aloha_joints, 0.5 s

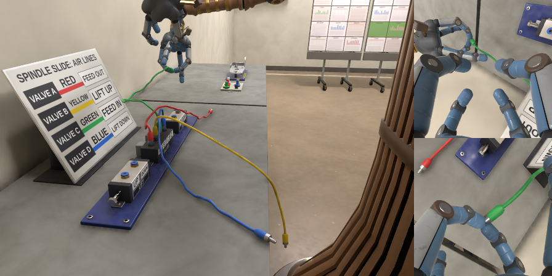R joints 61 64 -85 64 93 -83 3, 720 -462 163, -1 47 -88, 100 -5 -4, 0, tips 0 -9 163, 121 0 174, 0 9 163, -122 0 174. L joints 12 62 -77 91 63 -61 36, 694 -271 327, 18 -62 -76, -76 41 -51, 60, tips 0 40 179, 40 0 179, 0 -40 179, -40 0 179. Torso joints 555. Base. Camera 359 855 414, 15 -91 -38, -99 -16 0
[0.213, 1.090, -1.351, 1.583, 1.099, -1.067, 0.635, 0.31, 0.000, 0.040, 0.179, 0.040, 0.000, 0.179, 0.000, -0.040, 0.179, -0.040, 0.000, 0.179, 1.072, 1.112, -1.486, 1.112, 1.616, -1.442, 0.048, 0.00, 0.000, -0.009, 0.163, 0.121, 0.000, 0.174, 0.000, 0.009, 0.163, -0.122, 0.000, 0.174, 0.555, 0.000, 0.000, 0.000]

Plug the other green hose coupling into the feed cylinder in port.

[-0.038, 1.144, -1.303, 1.351, 1.080, -1.005, 0.669, 0.31, 0.000, 0.041, 0.179, 0.040, 0.000, 0.179, 0.000, -0.040, 0.179, -0.041, 0.000, 0.179, 0.955, 1.124, -1.353, 0.711, 1.847, -1.668, -0.372, 0.00, 0.000, 0.009, 0.146, 0.118, 0.000, 0.175, 0.000, -0.019, 0.135, -0.119, 0.000, 0.176, 0.555, 0.000, 0.000, 0.000]
